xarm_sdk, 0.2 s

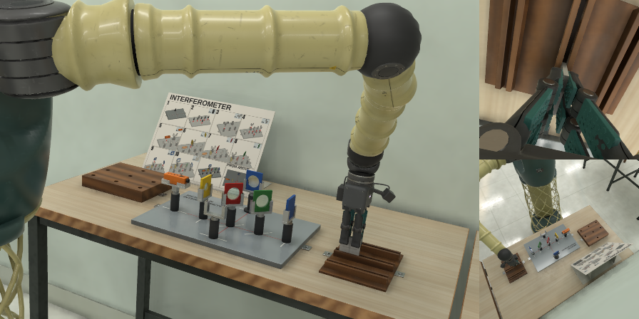R 808 -407 51, 0 0 -100, -97 -23 0, 5. Base. Camera -357 -963 590, 75 60 -28, 64 -76 9
arm.set_servo_cartesian([808.2, -406.6, 51.2, -179.9, 0.0, -76.6])
arm.set_gripper_position(39)
base.move(0.0, 0.0, 0.0)

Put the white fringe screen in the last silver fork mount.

arm.set_servo_cartesian([808.2, -406.3, 64.7, -179.9, 0.0, -76.6])
arm.set_gripper_position(0)
